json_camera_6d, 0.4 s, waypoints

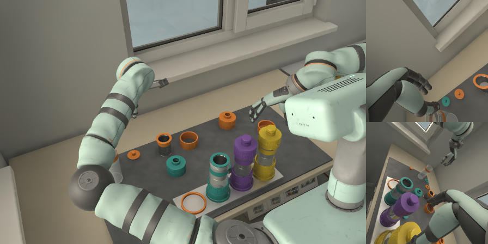R 250 -3 943, 2 76 65, -98 -11 17, 81, tips 13 -10 103, 18 88 105, 3 89 105. L -154 -32 978, 3 76 64, 58 51 -64, 27, tips 13 -20 104, 17 -59 105, 3 -59 105. Base. Camera 886, -3 -76 -65
{"right": {"position": [0.250, -0.003, 0.943], "rotation": [-0.205, 0.638, -0.743, -0.978, -0.115, 0.172], "gripper": 0.081, "thumb": [0.013, -0.010, 0.103], "index": [0.018, 0.088, 0.105], "middle": [0.003, 0.089, 0.105]}, "left": {"position": [-0.154, -0.032, 0.978], "rotation": [0.817, -0.393, 0.422, 0.576, 0.512, -0.637], "gripper": 0.027, "thumb": [0.013, -0.020, 0.104], "index": [0.017, -0.059, 0.105], "middle": [0.003, -0.059, 0.105]}, "base": [0.000, 0.000, 0.000]}

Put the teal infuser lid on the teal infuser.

{"right": {"position": [0.250, -0.003, 0.943], "rotation": [-0.205, 0.637, -0.743, -0.978, -0.114, 0.172], "gripper": 0.080, "thumb": [0.013, -0.010, 0.103], "index": [0.018, 0.089, 0.105], "middle": [0.003, 0.089, 0.105]}, "left": {"position": [-0.213, 0.001, 1.039], "rotation": [0.502, -0.570, 0.650, 0.864, 0.308, -0.398], "gripper": 0.027, "thumb": [0.013, -0.019, 0.105], "index": [0.018, -0.060, 0.105], "middle": [0.003, -0.060, 0.105]}, "base": [0.000, 0.000, 0.000]}
